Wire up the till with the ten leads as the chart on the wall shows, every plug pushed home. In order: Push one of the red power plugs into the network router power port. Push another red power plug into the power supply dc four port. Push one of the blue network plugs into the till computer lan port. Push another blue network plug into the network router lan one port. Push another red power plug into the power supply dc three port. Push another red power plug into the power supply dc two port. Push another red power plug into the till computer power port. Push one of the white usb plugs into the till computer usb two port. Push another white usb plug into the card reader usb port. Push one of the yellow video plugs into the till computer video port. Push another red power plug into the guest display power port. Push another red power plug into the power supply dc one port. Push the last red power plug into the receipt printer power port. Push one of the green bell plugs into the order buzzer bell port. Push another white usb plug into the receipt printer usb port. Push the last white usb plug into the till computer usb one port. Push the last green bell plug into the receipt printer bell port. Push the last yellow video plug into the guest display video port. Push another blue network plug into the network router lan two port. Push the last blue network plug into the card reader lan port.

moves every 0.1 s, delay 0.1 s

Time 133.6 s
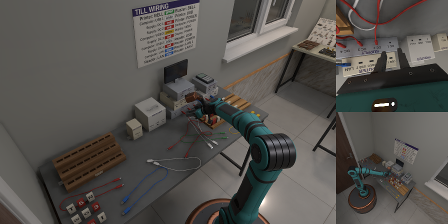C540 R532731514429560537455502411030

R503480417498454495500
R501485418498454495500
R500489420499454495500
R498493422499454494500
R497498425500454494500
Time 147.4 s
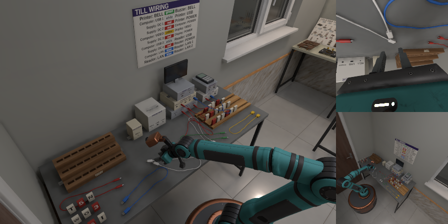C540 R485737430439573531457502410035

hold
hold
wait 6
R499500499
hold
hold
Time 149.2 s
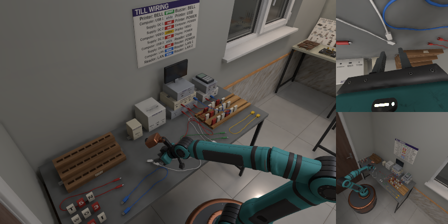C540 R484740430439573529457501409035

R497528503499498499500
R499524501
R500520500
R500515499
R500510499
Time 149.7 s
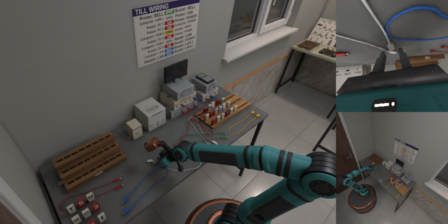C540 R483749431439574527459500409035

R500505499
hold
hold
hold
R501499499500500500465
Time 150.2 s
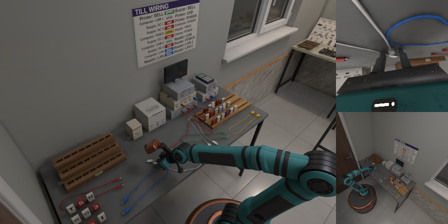C540 R483752431439574527459500409035

hold
hold
hold
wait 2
R501489499
R503476499500500501500
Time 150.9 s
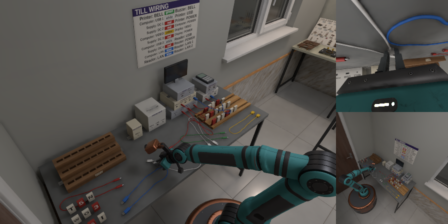C540 R483752431439575527459500409015

R510455498500500502500
R518437499501500503500
R528426504501501503500
R537423512502502503500
R545429524502504503500
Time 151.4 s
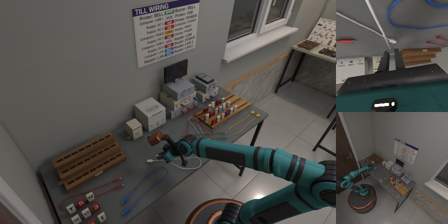C540 R490731432437572528459499409015

R551436535502507503500
R553446546502509503500
R554454554502511502500
R554462561502512502500
R555468566502513501500
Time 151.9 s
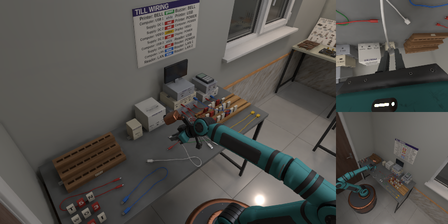C540 R507711446437569534451499413015

R556474569502514501500
R556479572501514500500
R557484573501514500500
R557489574500514499500
R558493574500514499500
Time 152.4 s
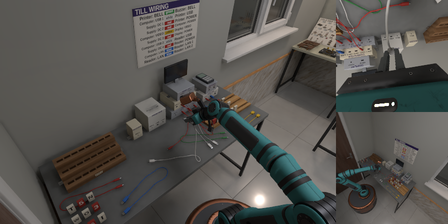C540 R529702475443568546436499423015

R558498575500514498500
R558504575500513498500
R556510575499511498500
R552518576499509498500
R546525577498506497500
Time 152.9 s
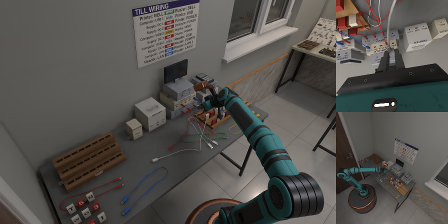C540 R550703503452569553425499433015

R532535577498504497500
R516543575497502497500
R496550571497501497500
R479552565497501497500
R468546556
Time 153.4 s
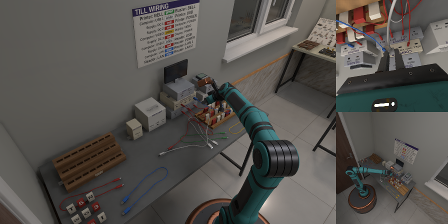C540 R556716528455573552423499436015

R465538546
R469527535500500499500
R476518526
R484510516
hold
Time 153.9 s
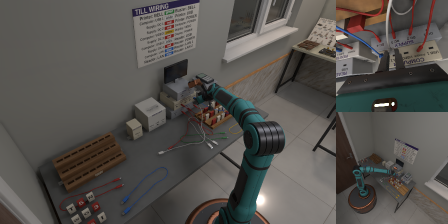C540 R545729544457575551423500436015

hold
hold
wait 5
R499498500
R498497501
R496496502
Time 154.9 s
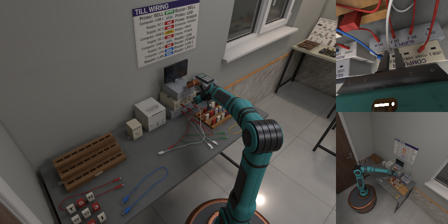C540 R543730546457574551423500436015

R495496504
R495497504
R495498505500499500500
R495499505
R495499505
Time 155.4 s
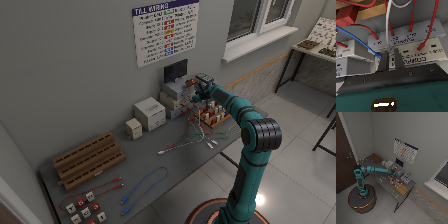C540 R541729547457574551423500436015

R495499505
R495498505
R494498506
R494499507
R493499508
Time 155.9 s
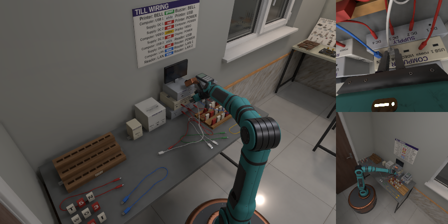C540 R540729549457575550424500435015

R492499508
R493499507
hold
R499499499501500500500
R500499499502500501500
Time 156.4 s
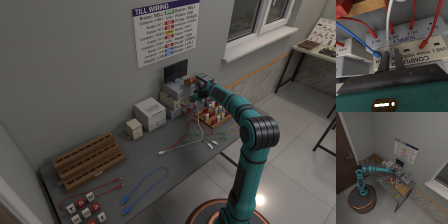C540 R540729550458576549424500436015

hold
R499499500501500501500
hold
hold
R500498499
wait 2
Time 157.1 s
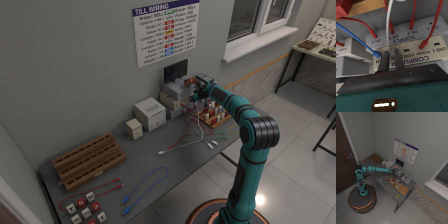C540 R540729550458575550423500436015

hold
hold
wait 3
R500498499500500500511
hold
hold
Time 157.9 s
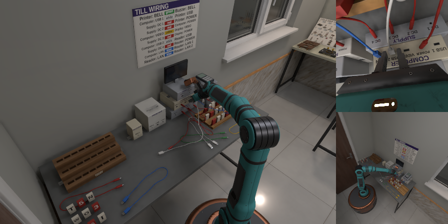C540 R540729550457575550423500436026

R502495496
R506489491501500501508
R506483479501496501500
R502480464501490501500
R491483447501483500500
R479489434501477500500
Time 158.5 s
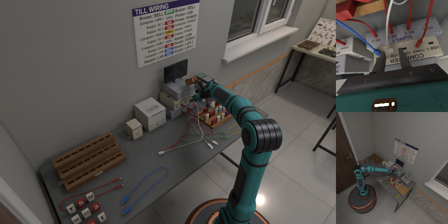C540 R541725544454574549427499432034

R469495425501473500500
R463499421500472500500
R460502419500472500500
R458503419500472500500
R458504419500472500500
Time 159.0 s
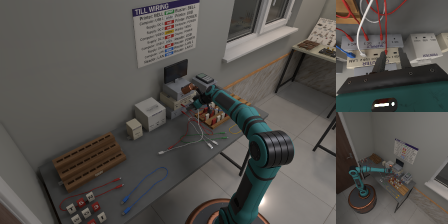C540 R529723516441574532453501412034

R457506420499472500500
R457507420499472501500
R457507421499472501500
R456508421499472501500
R456509421499471500500
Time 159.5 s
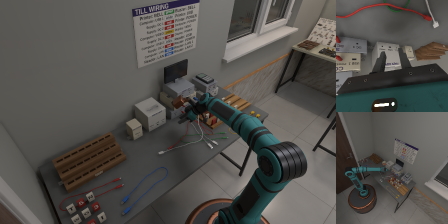C540 R514726486434574510487502401034

R455512422499470500500
R456514423500468500500
R459517432500469501500
R464519446499471501500
R473519463499476501500
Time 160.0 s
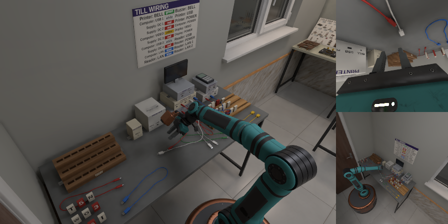C540 R497731458435574485525502403034

R482516479499483500500
R491510490499490500500
R496505496499495500500
hold
hold
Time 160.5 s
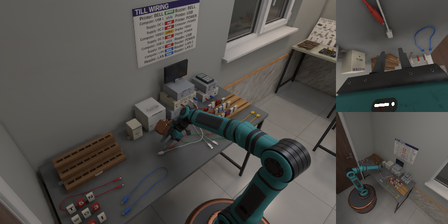C540 R492736451439574472543501410034

hold
hold
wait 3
R500504499
R499509499
R497518498
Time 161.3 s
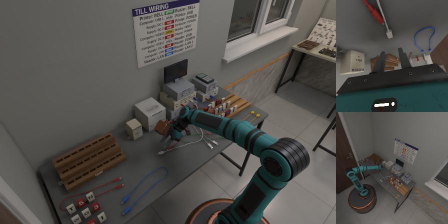C540 R491737451439574471543501410034

R495525497500501500500
R494529496
R495530496500501499500
R497526497
R499522499
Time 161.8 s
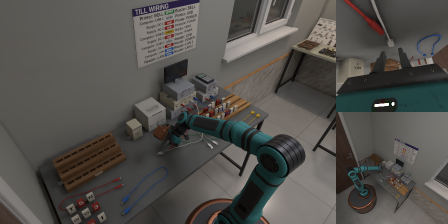C540 R489748450439574472542501409034

R500516499
R501511500
hold
hold
hold
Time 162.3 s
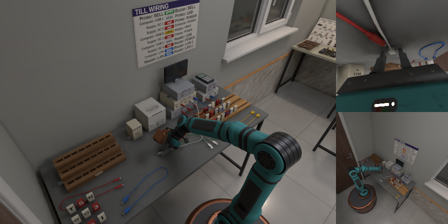C540 R489752450439574472542500409034

R500499499500500500465
hold
hold
hold
hold
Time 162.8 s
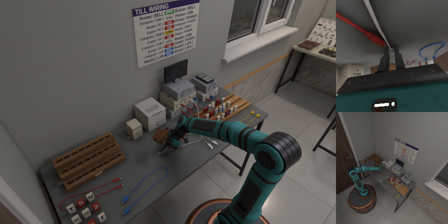C540 R489752450439574472542500409016

hold
R501489500
R502476500
R505454502500500501500
R507436505
R511423508
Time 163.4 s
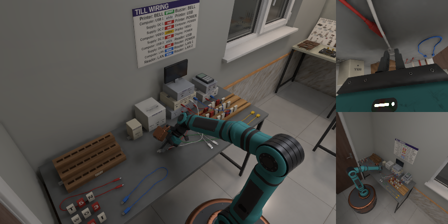C540 R490742451439574472542500409016

R515416511
R520415515499501501500
R524415518
R529417521499505501500
R534420525500508501500
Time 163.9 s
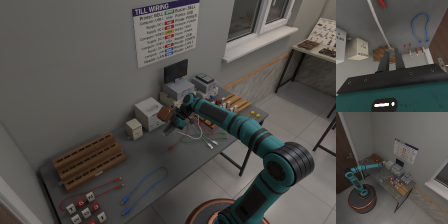C540 R497711457438573472541500409016

R539424529500513501500
R544428532500515501500
R549433536500517501500
R553438539500519500500
R557444542500521500500
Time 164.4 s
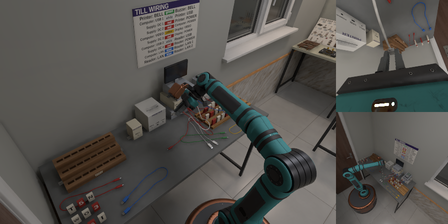C540 R511686468433572483526500403016

R560449545500522500500
R563454547500523500500
R565459549500524500500
R566464551500524500500
R568468552500525500500
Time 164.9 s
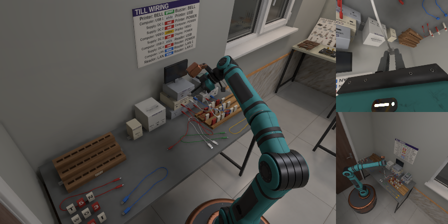C540 R534668485431572502497499400016

R569473554501525500500
R570478555501526500500
R570485557501526499500
R570491558500526499500
R569499560500526499500
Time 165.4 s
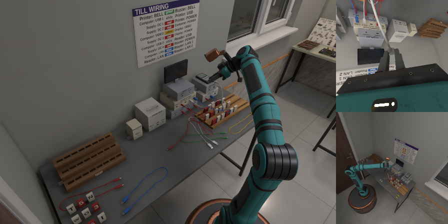C540 R562658508436572526462499407016

R568508561500526499500
R564519562500525499500
R559530562500524499500
R551542561500522498500
R543553559500520498500
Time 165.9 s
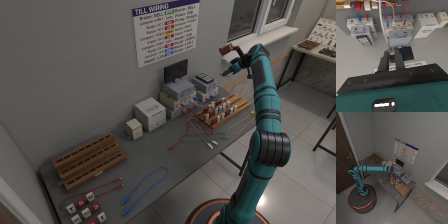C540 R585665532447573543436499423016

R533562555500517498500
R524569552500514498500
R515574548
R508577546
R501579544499502499500
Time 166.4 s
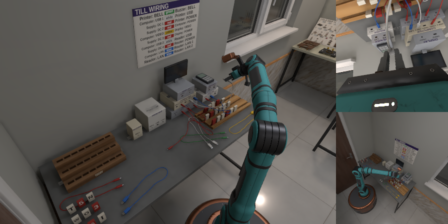C540 R594688550456574551424499435016

R494579544499501499500
R487577544
R482573544
R478564542
R475552539
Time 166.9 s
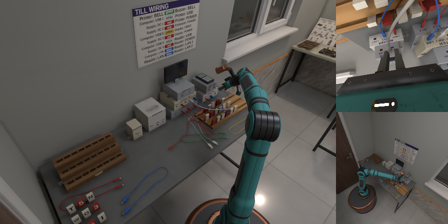C540 R590719569457575550423499436016

R477537532
R480523524
R487512515
R493505507500500500500
hold
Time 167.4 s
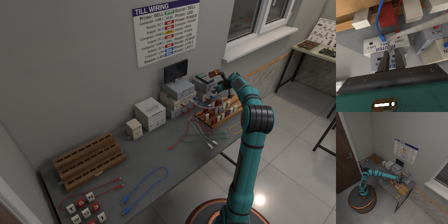C540 R583730578457575550423499436016

hold
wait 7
R499497498
hold
hold
R498497499
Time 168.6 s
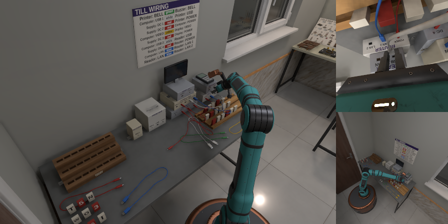C540 R583730578457575550423499436016

R497496501501500500500
R495495502
R495495503
R495496504501500500500
R495498504
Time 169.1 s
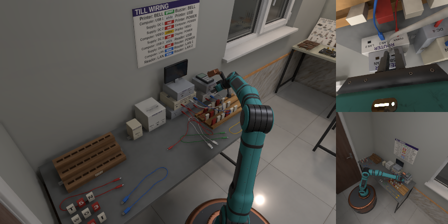C540 R582729579457575551423500436016

R495498504
R495498504
R495498504
R495498505
R495498505
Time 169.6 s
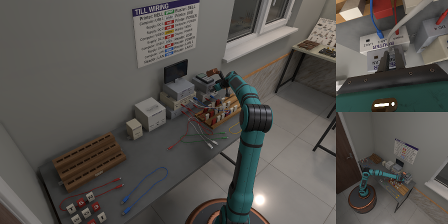C540 R580729581457575551423500436016

R494498506
R493499506
R493499507
R492499507
R492499507
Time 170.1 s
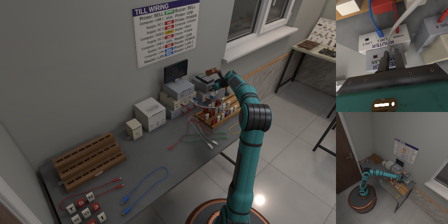C540 R579729583458575550423500436016

R492499507
R492499508
R499499499501500500500
R499499499502500501500
hold
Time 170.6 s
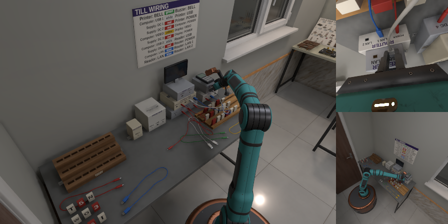C540 R579729583458576550423500436016

hold
hold
hold
R500498498500500500500
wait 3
R499498499500500500511
hold
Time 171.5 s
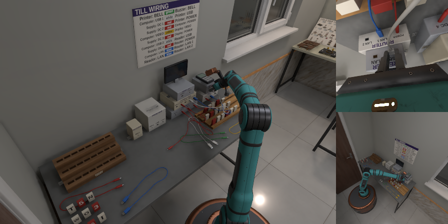C540 R579729583458575551423500436016

hold
hold
R501498498
R504492493501500500500
R510484486501502501512
R525476476501511501500
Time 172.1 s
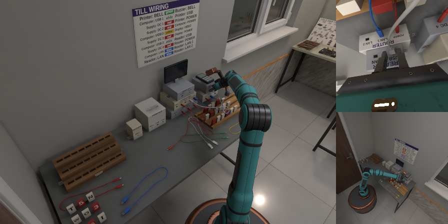C540 R580727582458575551423500436039

R543473467501522501500
R560475461501533500500
R571482457500540500500
R578491456500544500500
R581498456500546500500
